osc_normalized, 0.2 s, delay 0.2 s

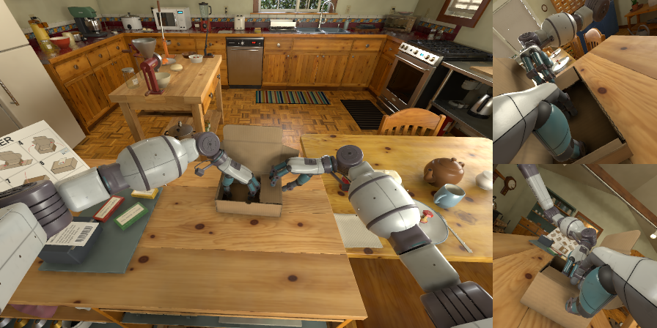R 709 -31 80, -3 56 -83, -4 83 56, 31, tips 21 30 155, 30 83 155, 6 81 154. L 686 118 23, 1 0 -100, -7 100 0, 61, tips 22 -17 153, 30 -98 154, 6 -99 154. Base. Head 9 41. Camera 160 12 648, 75 11 -66, 15 -99 0

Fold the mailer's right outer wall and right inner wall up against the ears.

[0.003, 0.002, -0.019, -0.132, -0.016, 0.002, 0.54, 0.006, 0.019, -0.005, 0.000, 0.000, 0.000, 0.000, 0.000, 0.000, 0.000, 0.000, 0.000, 0.000, 0.000, 0.000, 0.23, 0.006, 0.000, 0.000, 0.000, 0.000, 0.000, -0.004, 0.009, -0.001, 0.000, 0.000, 0.000, 0.000, 0.000]
